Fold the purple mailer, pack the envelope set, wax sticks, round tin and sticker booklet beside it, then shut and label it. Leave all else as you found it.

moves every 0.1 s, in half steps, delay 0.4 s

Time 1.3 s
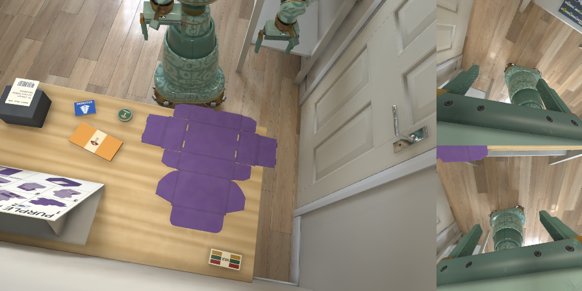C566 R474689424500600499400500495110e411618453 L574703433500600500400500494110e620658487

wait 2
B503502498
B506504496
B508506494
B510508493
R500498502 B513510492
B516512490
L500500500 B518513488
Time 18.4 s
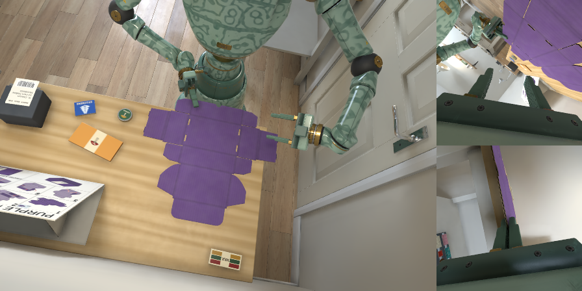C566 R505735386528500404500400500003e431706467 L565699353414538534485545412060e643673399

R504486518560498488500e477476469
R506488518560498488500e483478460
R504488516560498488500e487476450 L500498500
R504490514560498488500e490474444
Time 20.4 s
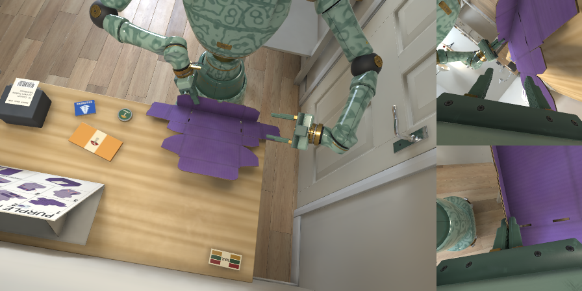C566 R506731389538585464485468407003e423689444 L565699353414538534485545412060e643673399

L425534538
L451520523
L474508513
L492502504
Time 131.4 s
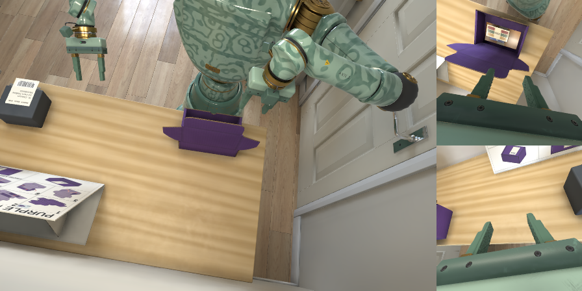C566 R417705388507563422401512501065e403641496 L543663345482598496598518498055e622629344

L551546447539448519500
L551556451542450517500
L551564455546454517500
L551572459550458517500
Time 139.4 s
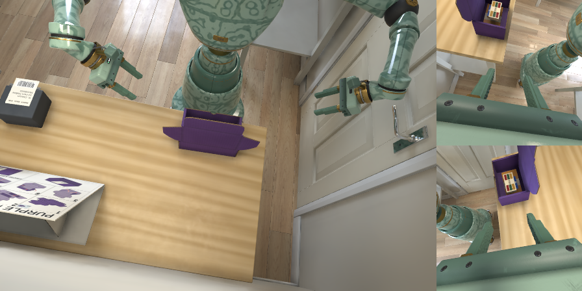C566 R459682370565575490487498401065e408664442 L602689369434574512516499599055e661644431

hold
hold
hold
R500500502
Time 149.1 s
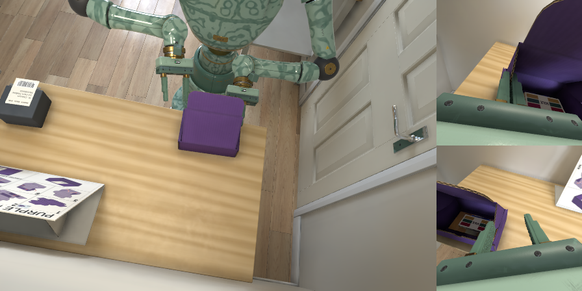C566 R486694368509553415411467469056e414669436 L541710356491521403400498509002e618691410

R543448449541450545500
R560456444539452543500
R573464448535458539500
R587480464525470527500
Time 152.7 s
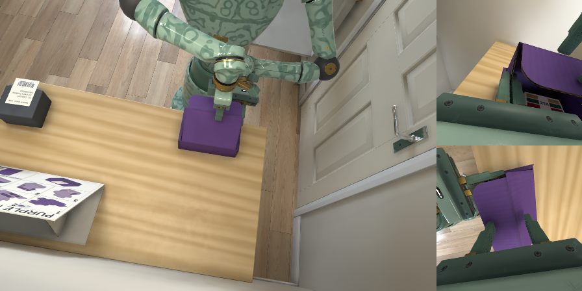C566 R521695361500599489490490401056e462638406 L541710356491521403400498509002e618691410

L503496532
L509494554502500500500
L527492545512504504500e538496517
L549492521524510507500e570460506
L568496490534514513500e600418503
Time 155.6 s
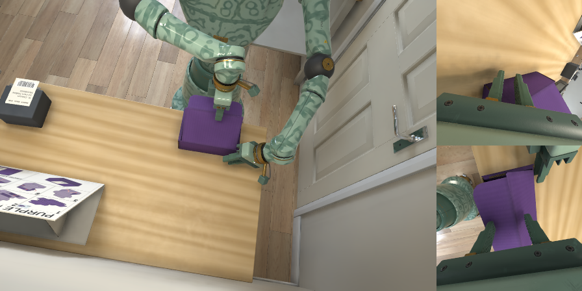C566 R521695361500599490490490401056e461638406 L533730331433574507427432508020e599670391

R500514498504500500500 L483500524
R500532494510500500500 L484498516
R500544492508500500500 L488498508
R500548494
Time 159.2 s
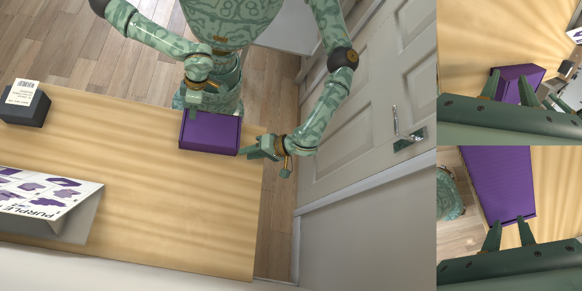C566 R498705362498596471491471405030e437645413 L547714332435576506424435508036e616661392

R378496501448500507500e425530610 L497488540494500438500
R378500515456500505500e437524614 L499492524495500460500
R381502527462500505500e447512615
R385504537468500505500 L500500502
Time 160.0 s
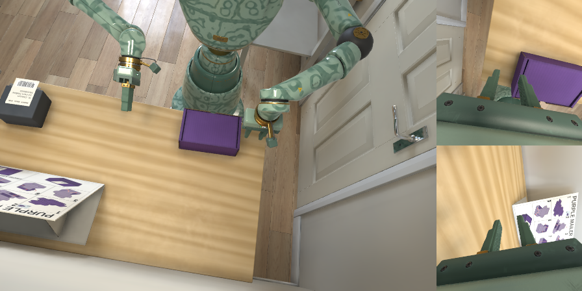C566 R445703362493548412495412453030e398655455 L552705345499600499400499510036e610639388

R394508559484500502500
R394508559484500502500
R396510559484500502500
R396510559484500502500
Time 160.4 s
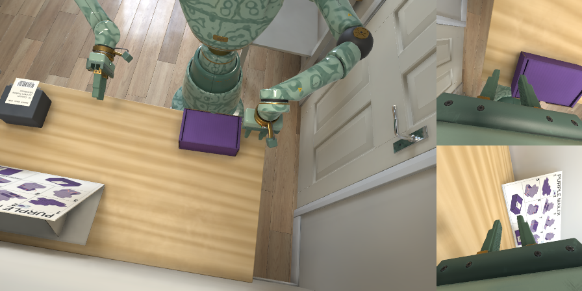C566 R421705373492533406496406467030e393652478 L552705345499600500400499510036e610639388

R396508557484500502500
R396510557484500502500
R397516553486500500500
R397530539490500500500
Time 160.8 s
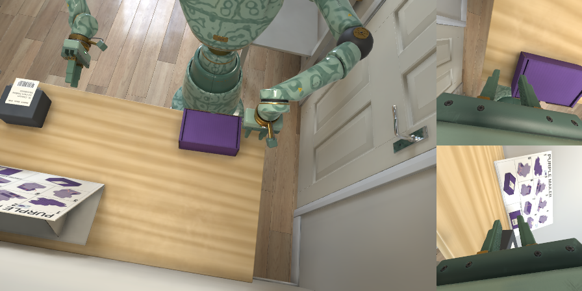C566 R398708386492522403497403478030e392647491 L552705345499600500400499510036e610639388

R403542525494500500500
R440528510
R480510503
hold
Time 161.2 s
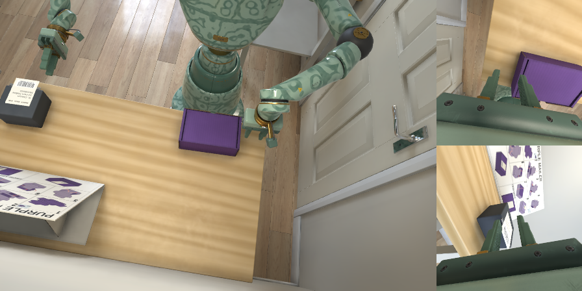C566 R375710398492511401499401489030e393647493 L552705345499600500400499510036e610639388

hold
hold
hold
R497500472500504500500
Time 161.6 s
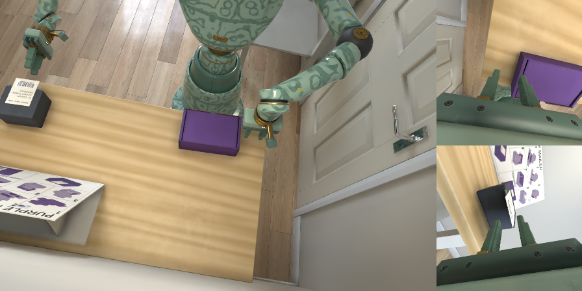C566 R361716401493509401499400491030e393653488 L552705344499600500401499510036e610639388

R497502446500506500500
R496504442
R497504456500504500500
R497502476
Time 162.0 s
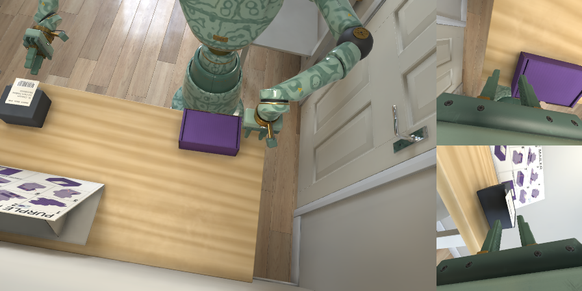C566 R361717401492509401499400491030e393653488 L552705344499600500400499510036e610639388

hold
hold
hold
R502498502500500500470
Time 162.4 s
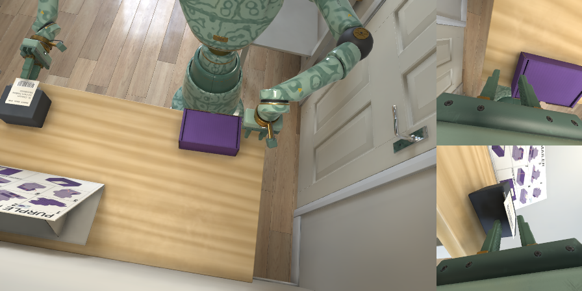C566 R361718390489509401499400491030e393657482 L552705344499600500400499510036e610639388

hold
R500498500
hold
R500496502
R500478508
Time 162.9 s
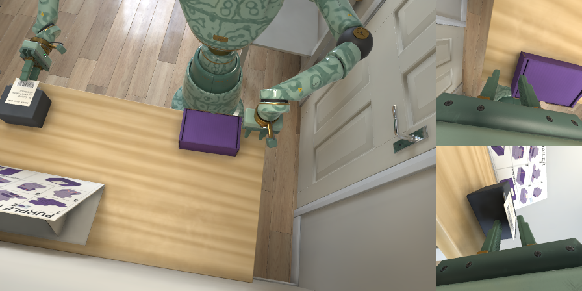C566 R360717389488509401499400491019e393658481 L552705344499600500400499510036e610639388

R508450508
R526430505
R556440488502498500500
R591468469504498500500
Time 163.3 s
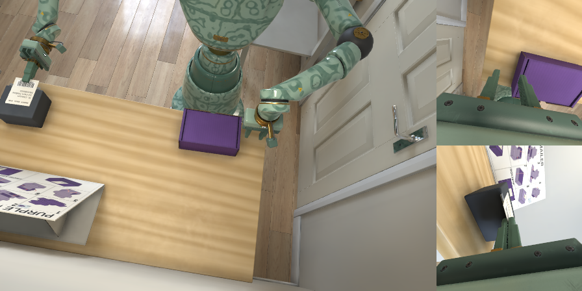C566 R361716389488508401499400492000e393657482 L552705344499600500400499510036e610639388

R615490457
R621496455502498498500
R621498455504498500500
R621498455
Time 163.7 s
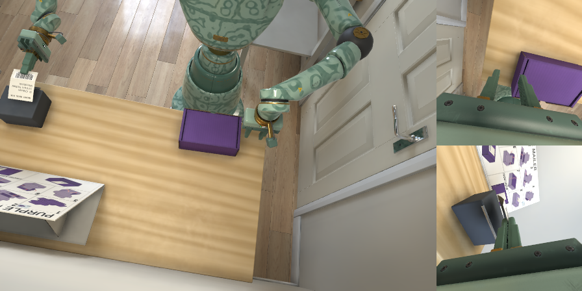C566 R367705389488509401499400491000e392648490 L552705345499600500400499510036e610639388

R621496455502498500500
R621498455504498500500e505530446
R621496455504500500500e508530432
R619496455504500500500
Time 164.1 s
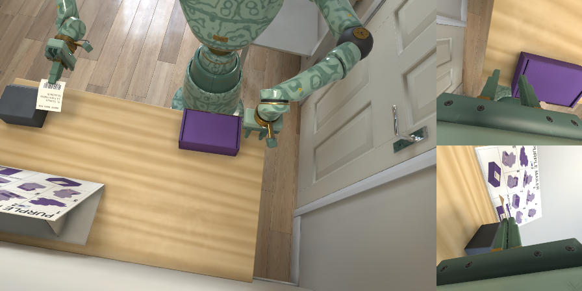C566 R392703379489512401498401488000e392649488 L552705345499600500400499510036e610639388

R621498457
R623500461502500500500
R623500471504500500500
R627500478e546548419
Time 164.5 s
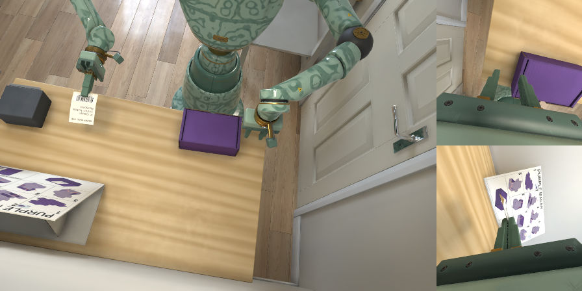C566 R419702369490514402498401486000e394656476 L552705345499600500400499510036e610639388

R628502488e556550420
R628504498e566558430
R628506506500500498500e574564440
R628506510e583566446
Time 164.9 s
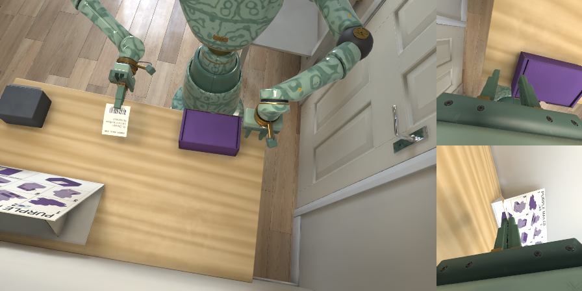C566 R445702361490517402498401483000e400667458 L552705344499600500400499510036e610639388

R626506513500500500500e593564453
R626506515e601560461
R629504516e609556467
R629504516e613550473
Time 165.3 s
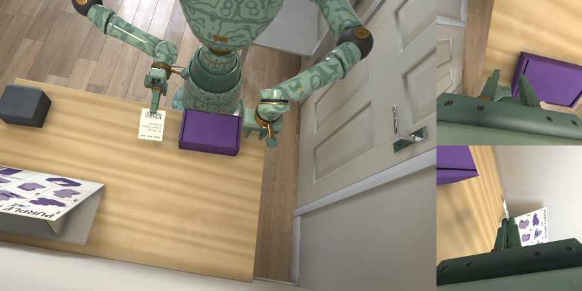C566 R473703360490517402498402483000e415679443 L552705344499600500400499510036e610639388

R598504511
R546502507
R510500504
hold
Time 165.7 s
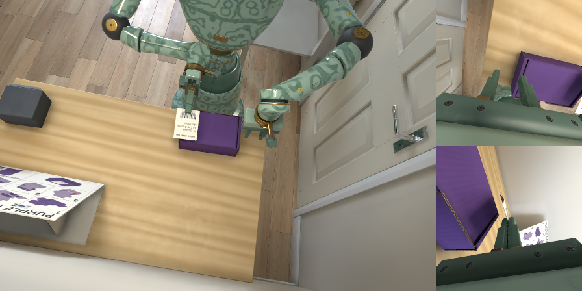C566 R501705363490517402498401483000e437692434 L552705344499600500400499510036e610639388

R500498500
R500498500
R498502500 L492500502
R498516502 L454506505
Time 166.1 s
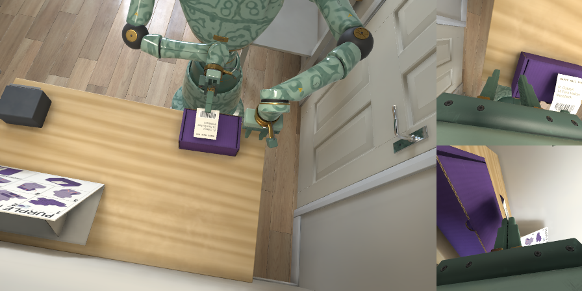C566 R514705365490517402498401483000e449697432 L552705344499600500400499510036e610639388

R498530504 L412510510
R498536504 L392512511
R500534504 L390514511
R502520502 L392514511
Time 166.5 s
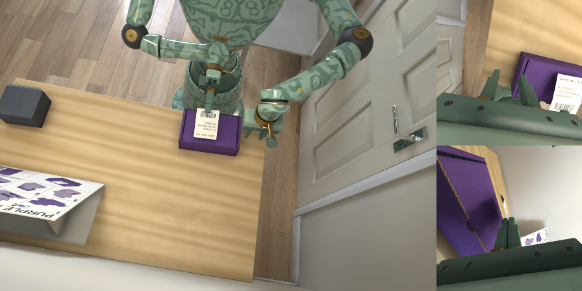C566 R514706364490517402498401483000e449697432 L552705345499600500400499510036e609639388

R500506500 L398516511
L422532510
L450548505
L478546501
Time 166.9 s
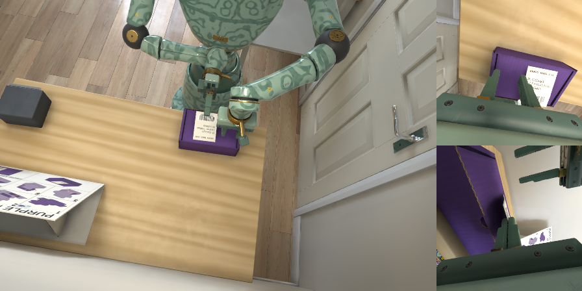C566 R513713365490517402498401483000e449699434 L531708346500600500401500510036e591641385

L494532500
L500516500
R500498502
hold
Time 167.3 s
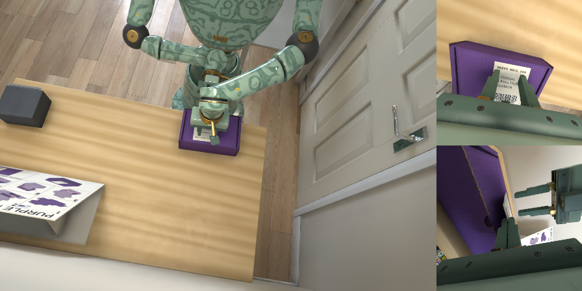C566 R513714365490517402498401483000e449699434 L513715348500600500400500510036e573647387

hold
R500498502500500500510
hold
hold
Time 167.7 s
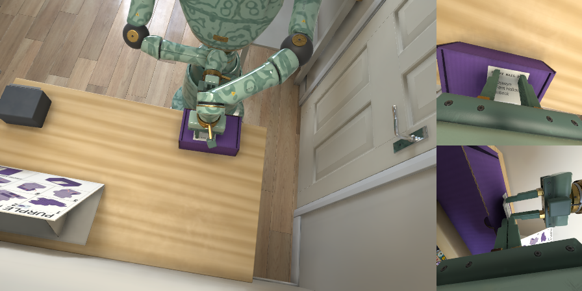C566 R514714365490517402498401483000e449699434 L513719348499600500400499510036e572649388

hold
R502496512
R503492532e498508510
R487486542e480506517
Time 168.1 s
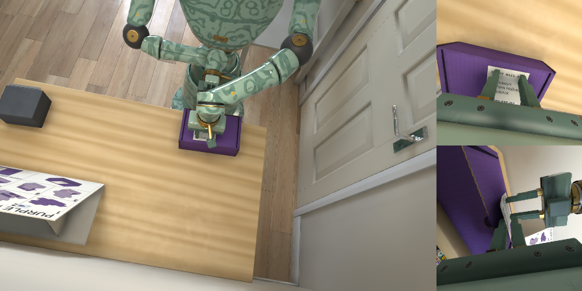C566 R514714365490517402498401483010e449699434 L513719348499600499400499510036e572649388

R457484535e455498521
R427482524502500500500e427484524
R404482513504500500500e409468527
R394482505512500500500e401452527 L502496502
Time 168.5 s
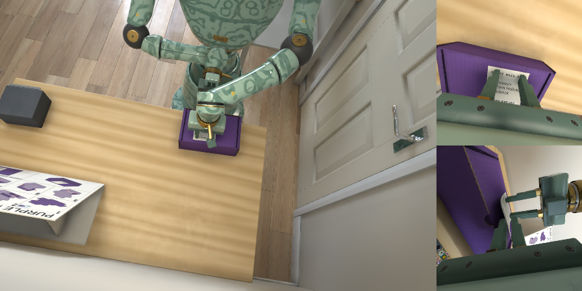C566 R514713368490517402498401483010e449700435 L513719348499600499400499510036e572649388

R392478503524500497500e399438527 L502484504
R394474501534500495500e405424527 L502480514
R396472501544500495500e411410526 L503488532
R422476502538500497500 L505504536
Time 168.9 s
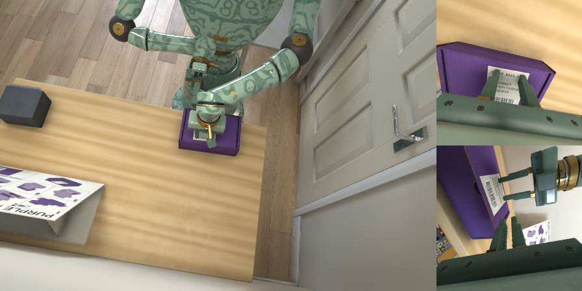C566 R500709374490519402498402481010e434696440 L513719348499600499400499510036e572649388

R464486503520500497500 L505520522
L502522508
hold
L500496502
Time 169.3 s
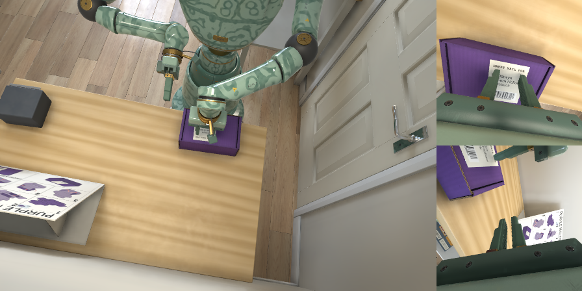C566 R476704374491542410496409458010e413680446 L513716351499600499400499510036e575647387

L500484504
L500480516
L503490534
L505504534e514490498
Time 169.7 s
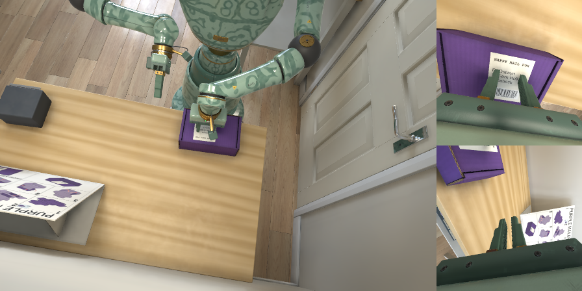C566 R472702374492550414495414450010e409675447 L514719354499600499400499510036e577648386

L503518520
L500520508
hold
L502498502
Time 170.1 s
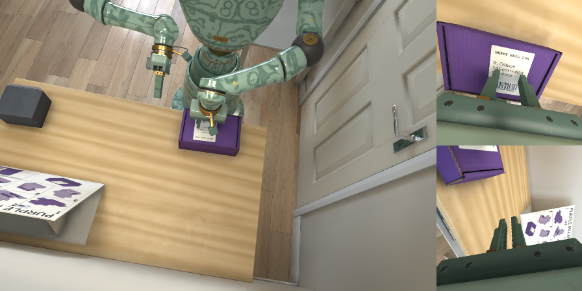C566 R472703374492550414495414450010e409675447 L514717358499600499401499510036e579646386

L502486504
L502480514
L503488532
L505504536
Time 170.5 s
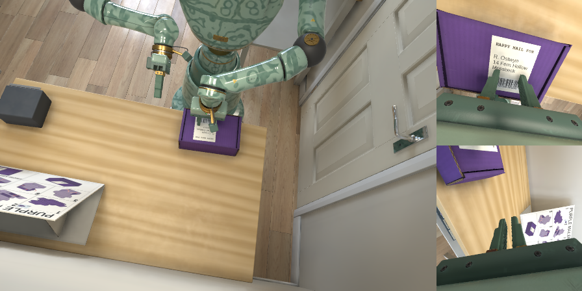C566 R472703374492550414495414450010e409675447 L514719360499600499400499510036e580646386

L503518520
L500520508
hold
L500504502
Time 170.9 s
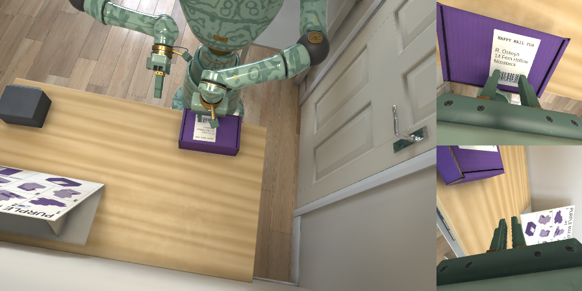C566 R472703374492550414495414450010e409675447 L514717364499600499401499510036e582644386

hold
hold
R500500500500500500540 L502466502502502500534
R500500500500500500540 L508432500
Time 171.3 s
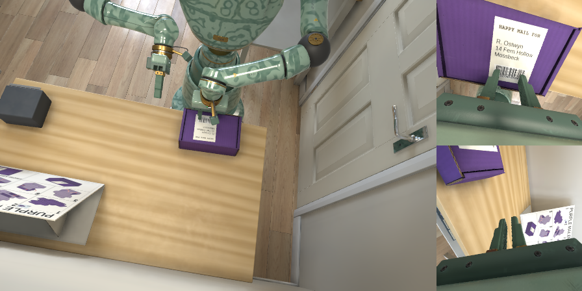C566 R472703374492550414495414450010e409675447 L515720366499600499400500510036e582645386

R500498502500500500540 L536424493500500500500
R500498502500500500519 L566438488
L588452482
L599464479
L601470479
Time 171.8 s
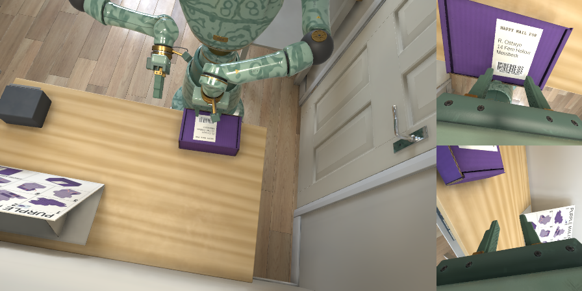C566 R472703374492550414495414450050e409675447 L515713366500600500401500511070e584641385

L601470479
L601470479
L595472479
L560482488
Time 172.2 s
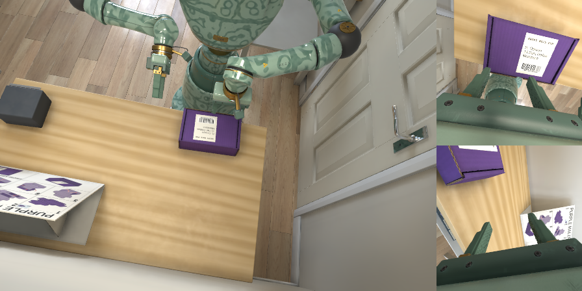C566 R472703374492550414495414450069e409675447 L533702363499600499401499510070e600634386

L522494495
hold
hold
hold
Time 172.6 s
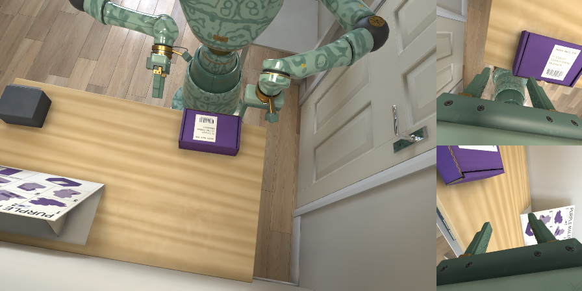C566 R472703374492550414495414450069e409675448 L554696358499600500401499511070e618631391

hold
hold
hold
hold
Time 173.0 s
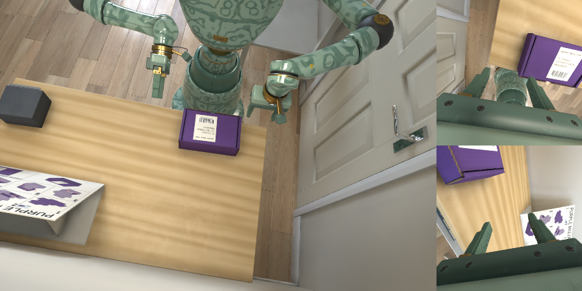C566 R471703374492550414495414450069e409675448 L556695358499600500401499511070e620631392

hold
hold
hold
hold
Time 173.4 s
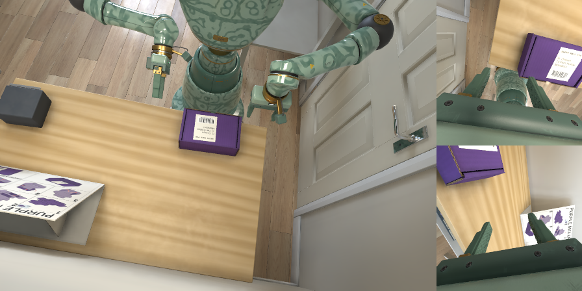C566 R472703374492550414495414450069e409675447 L557695358500600500401500511070e620631392

hold
hold
hold
hold
